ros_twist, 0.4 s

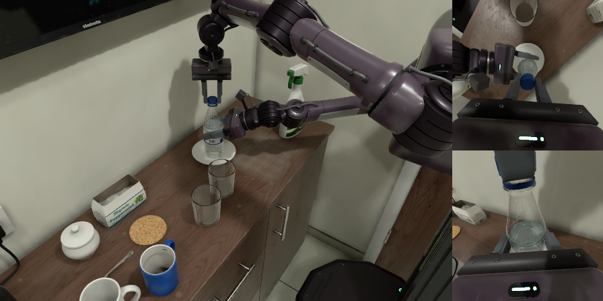R 653 91 105, 82 44 -37, 47 -88 0, 60. L 639 84 224, 0 0 -100, 80 60 0, 30. Camera 75 795 757, 45 -63 -63, -81 -58 0

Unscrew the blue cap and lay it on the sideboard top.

right_twist: {linear: {x: 0.000, y: 0.000, z: 0.000}, angular: {x: 0.00, y: 0.00, z: 0.00}}
right_gripper: {position: 0.050}
left_twist: {linear: {x: -0.002, y: -0.003, z: 0.002}, angular: {x: 0.01, y: 0.01, z: 1.95}}
left_gripper: {position: 0.000}
